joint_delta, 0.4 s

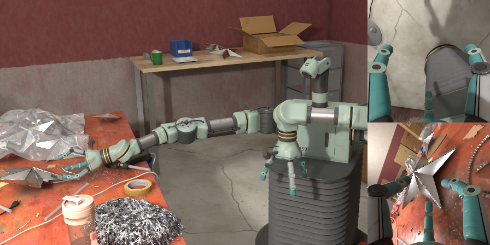R joints 93 52 -122 25 39 -24 -88, 654 -838 749, 60 -77 -20, -16 12 -98, 66, tips 0 -48 147, 32 18 147, -33 19 147. L joints 115 12 -94 92 -102 110 -46, 452 -7 763, 0 0 -100, 0 -100 0, 142, tips 0 82 147, 71 -41 147, -71 -41 147. Torso joints 12. Camera 1718 365 1378, -82 -49 -29, -50 86 -5

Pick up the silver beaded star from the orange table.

R505498493489615540377469t500519500i489493500m512493500
